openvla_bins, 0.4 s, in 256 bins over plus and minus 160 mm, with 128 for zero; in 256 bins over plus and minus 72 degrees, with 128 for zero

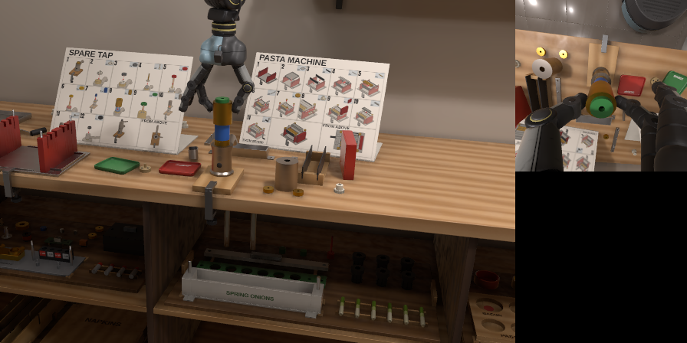R -89 -172 1562, -4 93 35, -99 -8 11, 43, tips 0 -35 176, 30 95 177, 0 32 178, -30 98 176. Camera 600, 3 -93 -35

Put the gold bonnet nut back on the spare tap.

127 134 130 128 128 128 48 128 128 128 128 128 128 128 128 128 128 128 128
